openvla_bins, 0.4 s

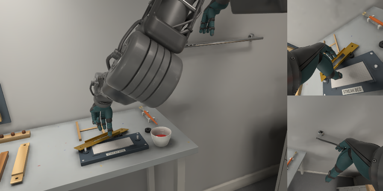R 272 -275 941, -8 93 36, -9 -37 93, 96, tips 15 -12 123, 21 106 124, 4 106 125, -13 107 122. L -145 131 835, 8 97 24, 52 17 -84, 61, tips 15 -9 125, 24 -85 125, 7 -85 126, -10 -40 66. Camera 477, -5 -94 -35

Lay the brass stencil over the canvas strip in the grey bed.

128 128 128 128 128 128 255 128 128 128 128 128 128 128 128 128 128 128 128 114 126 150 109 95 111 167 128 128 128 128 128 128 128 128 128 128 128 128
